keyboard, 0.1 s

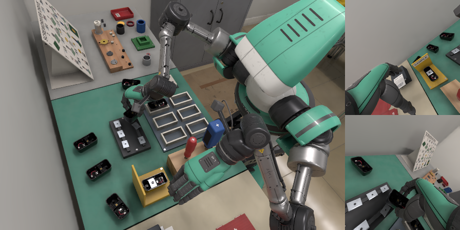R -68 708 534, -2 100 -1, -81 -1 59, 35, tips 15 21 124, 23 71 126, 6 71 125, -10 43 56, -22 42 51. L 116 581 225, 0 100 -1, 89 0 45, 96, tips 15 12 123, 21 -106 124, 4 -106 125, -13 -107 122, -28 -104 102. Base. Camera 1584, 9 80 59, 99 -11 0

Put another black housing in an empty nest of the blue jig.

R> d23 w3 e5 x15
